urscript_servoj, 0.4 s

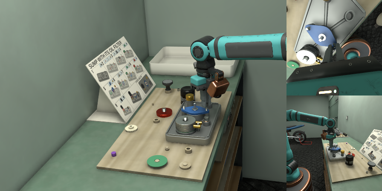R joints 28 -7 106 0 81 -160, 528 -246 109, 0 0 -100, -74 -67 0, 12. Camera 385 1150 788, 25 -88 -41, -97 -23 -10
servoj([0.4867, -0.1146, 1.8430, 0.0041, 1.4106, -2.7920])
rq_move(227)

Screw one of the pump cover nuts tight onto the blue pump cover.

servoj([0.4850, -0.1150, 1.8494, 0.0044, 1.4043, -2.7901])
rq_move(255)
